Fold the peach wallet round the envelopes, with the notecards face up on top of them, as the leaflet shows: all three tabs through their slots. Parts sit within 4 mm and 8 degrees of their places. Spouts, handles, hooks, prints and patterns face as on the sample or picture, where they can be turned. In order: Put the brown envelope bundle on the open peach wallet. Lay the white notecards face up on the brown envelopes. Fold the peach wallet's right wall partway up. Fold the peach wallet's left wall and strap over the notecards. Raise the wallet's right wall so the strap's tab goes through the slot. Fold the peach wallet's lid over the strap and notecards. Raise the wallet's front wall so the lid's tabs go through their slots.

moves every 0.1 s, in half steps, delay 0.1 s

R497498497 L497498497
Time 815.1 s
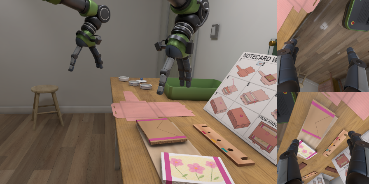C515 R533535405500600500564500577126t500425646i512574647m488574647e492448356 L448535476500600500436500423126t500575645i512426647m488426647e407449427

R502504486501496498500 L506504484501516498500
R507516467501488496500 L518514460504542495500
R512526449501480496500 L528520440505564494500
R513528442501478496500 L530522428507574495500
R514526441501478496500 L527518428505576497500
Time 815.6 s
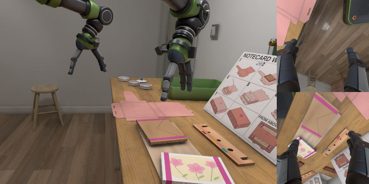C515 R534538399502600501558499582126t500425646i512574647m488574647e490452352 L452537469503600502417503444126t500575645i512426647m488426647e407453421

R514524441501478496500 L523516427505576497500
R511522441500478497500 L517514431503576497500
R508520441500478497500 L512512431501576498500
R505518439501478498500 L508508433502576501500
R504516437501478498500 L505506433502576501500
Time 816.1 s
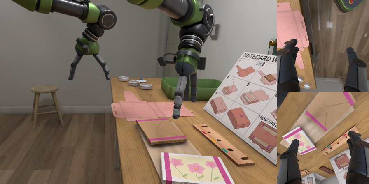C515 R538544385504600502541497591126t500425646i512574647m488574647e485461341 L457541452506600501400506507126t500575645i512426647m488426647e402464402

R502514436500478500500 L503504434502576501500
R501512435500478500500 L501502438500574503500
R498510435500478500500 L500500442500574503500
R496510436502478501500 L500498445500574503500
R494506437502478501500 L501498446500576503500
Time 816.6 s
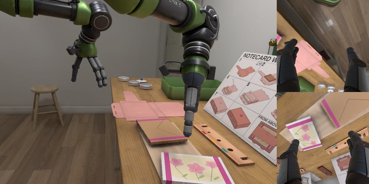C515 R538547370502600504524496597126t500425646i512574647m488574647e478467330 L458542438504600499422504562126t500575645i512426647m488426647e393470390

R489504436502478501500 L501496446500576503500
R487502436500478500500 L503496447500576503500
R485500437500478500500 L505496449499574502500
R482498438500478500500 L507498448499574502500
R480496438500478500500 L510498445500574500500
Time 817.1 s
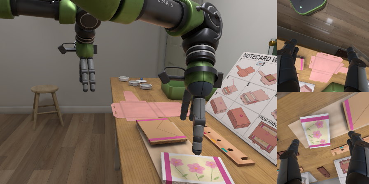C515 R536548356501600505507495600126t500425646i512574647m488574647e469472320 L459541426500600497471503596126t500575645i512426647m488426647e383473383

R477494441499478502500 L513498442500576500500
R477490441499478502500 L512498439498576499500
R474488441497478500500 L515498436498576499500
R471488441498478499500 L515500431498574496500
R469486444498478499500 L513500427500574497500
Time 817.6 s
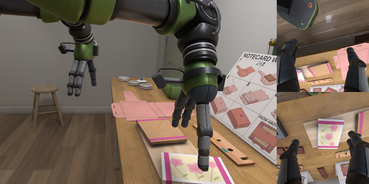C515 R531546342499600504489496599126t500425646i512574647m488574647e458475311 L463541412498600497531503595126t500575645i512426647m488426647e374475378

R467482446498478499500 L511500423500574497500
R467480446496478499500 L509498418500576497500
R468478449496478499500 L505498415501576498500
R473482461496482499500 L502498433503558497500
R484488479 L497498463501532498500
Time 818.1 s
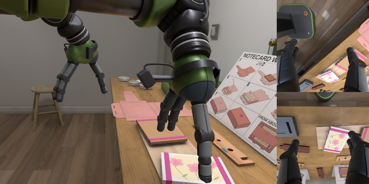C515 R524542331499600502473498596126t500425646i512574647m488574647e447475304 L465541395498600499575502566126t500575645i512426647m488426647e368475377

L498498487
hold
hold
hold
hold
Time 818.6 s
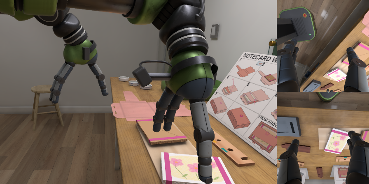C515 R523542329499600501471499596126t500425646i512574647m488574647e444475303 L465541392499600499580502559126t500575645i512426647m488426647e366475376

hold
R495498496 L496498499
L496498499
hold
hold
B501500499
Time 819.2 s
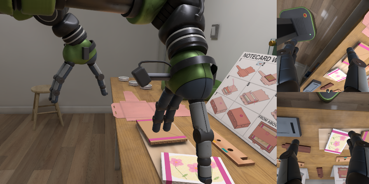C515 R523542329499600501471499596126t500425646i512574647m488574647e444475302 L465541392499600499580502560126t500575645i512426647m488426647e366475376

R497498500 B506502494
B516506486
B528510477
B538513469
B546516462
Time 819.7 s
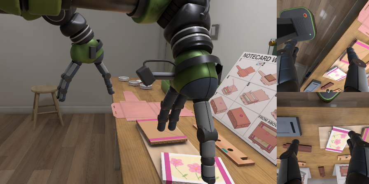C515 R526541330500600502477498597126t500425646i512574647m488574647e447475310 L473540397499600500584501554126t500575645i512426647m488426647e373475389

B552518457
B556518453
L498500499 B557518452
B556518453
B552517456
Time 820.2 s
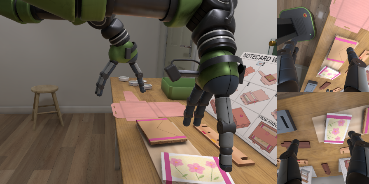C515 R538541337500600501493499600126t500425646i512574647m488574647e454475326 L495541411499600499592502540126t500575645i512426647m488426647e392475414

B547515460
B539513466
B530510474
B520507483
B509503492
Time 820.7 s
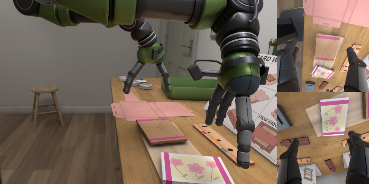C515 R548542340500600501506499600126t500425646i512574647m488574647e464475342 L515541419498600500596502528126t500575645i512426647m488426647e416475439

hold
hold
hold
hold
hold
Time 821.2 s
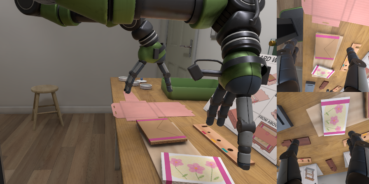C515 R547541338500600501506499600126t500425646i512574647m488574647e464475342 L515541418499600500596501527126t500575645i512426647m488426647e417475439

hold
hold
hold
hold
R498498499
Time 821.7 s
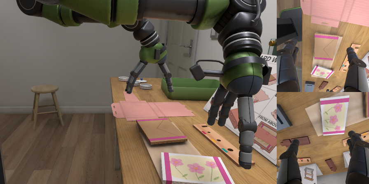C515 R548541339500600501506499600126t500425646i512574647m488574647e464475342 L515541418499600500596501527126t500575645i512426647m488426647e417475439

hold
hold
hold
hold
hold
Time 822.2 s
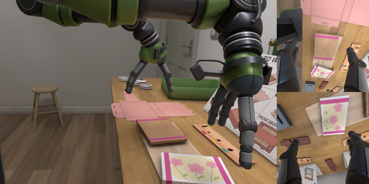C515 R548541339500600501506499600126t500425646i512574647m488574647e465475342 L516541418498600500596502527126t500575645i512426647m488426647e417475439

hold
hold
hold
hold
hold
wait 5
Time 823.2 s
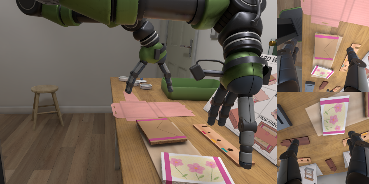C515 R548541339500600501506499600126t500425646i512574647m488574647e465475342 L515541418499600500596501527126t500575645i512426647m488426647e417475439

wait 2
R480528527t500502500i500499500m500499500 L515530471
R464560553t500505502i500496501m500496501 L531562439
R451582570t500502501i500498501m500498501 L543582418
R456578569t500507503i500494502m500494502 L540580419
R468552546t500501500i500499500m500499500 L527554444
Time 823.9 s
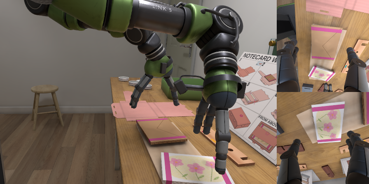C515 R542552348500600501506499600126t500428647i512571648m488571648e463475341 L521552408498600500596502527126t500575645i512426647m488426647e426475435

R484524522t500505501i500496501m500496501
Rt500509502i500493502m500493502
Rt500509502 L496498501
Rt500495498i500503498m500503498
Rt500490496i500507497m500507497
